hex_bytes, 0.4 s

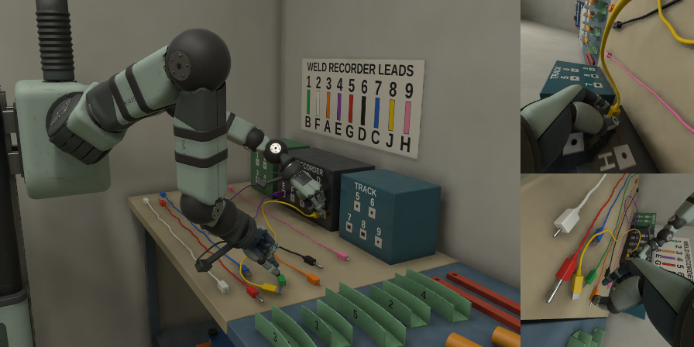R 28 414 896, 65 76 2, -3 0 100, 13, tips 13 21 104, 12 58 106, 5 36 62, -8 34 55. L 154 418 1254, 43 89 15, -48 8 87, 3, tips 15 -30 104, 14 -55 106, 5 -38 53, -9 -36 46. Base. Camera 466, 0 24 97, 100 0 0

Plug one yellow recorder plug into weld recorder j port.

8047FB7F7800800800D658008008008008008008008008008008008008AD74F4CC7E075183ED6D7EA87A8107F67AE80480080782780081482D804801802
